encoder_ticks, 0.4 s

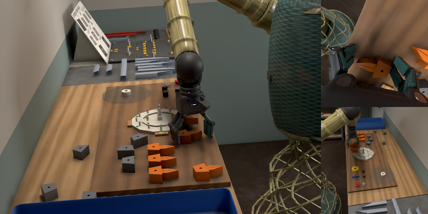R joints 124 -4 63 110 -62 -55 -10, 493 254 36, 0 0 -100, 96 29 0, 97. Torso joints 553. Camera 558 1701 704, 2 -93 -36, -100 0 -6
3461,2003,2770,3298,1344,1423,1932,97,553

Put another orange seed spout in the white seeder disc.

3459,2003,2770,3297,1344,1423,1926,41,553
